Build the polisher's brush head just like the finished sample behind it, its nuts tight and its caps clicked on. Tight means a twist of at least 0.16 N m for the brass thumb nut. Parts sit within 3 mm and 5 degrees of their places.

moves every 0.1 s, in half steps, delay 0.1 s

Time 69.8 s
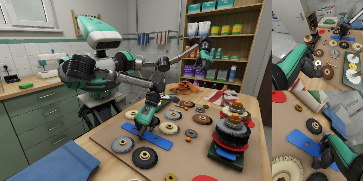C520 R506602374499600504439502421029t517517608i516579608m506544567r490540559l479540554e443525382 L585548443458591497494500600024t517480606i517426608m506456574r490460566l479461560e551546515

Rm500500497l500501498
Rr499501498
hold
R500496500m500501499r499501499l500501499
R500486500
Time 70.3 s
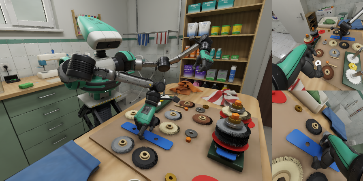C520 R506601374499600504439502421029t517517608i516579608m506544564r490541557l479541552e443524382 L584548443458591497494500600024t517480606i517426608m506456574r490460566l479461560e551546515

R499472502
R501454507t499517494m500501499r500502499l500501500
R502442513500498500500
R505448519500486500500
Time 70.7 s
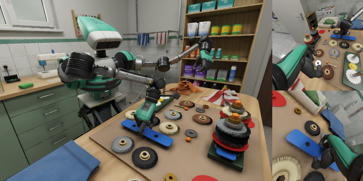C520 R506594375499600504439502421030t517517608i516579608m506545563r490543556l478542551e442521382 L584548443458591497494500600024t517480606i517426608m506456574r490460566l479461560e551546515

R508458523500474500500
R513456530500466500500e491466509
R515450538500464500500
R517444544500462500500
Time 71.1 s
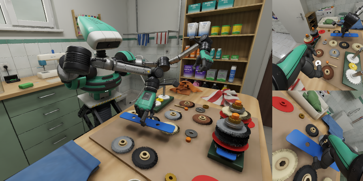C520 R508584380498600503455502411030t517517608i516579608m506545562r490543556l478542551e440514384 L584548443458591497494500600024t517480606i517426608m506456574r490460566l479461560e551546515

R516444545500462500500
R517444544499462502500
R517446544499462502500
R517446544500462500500
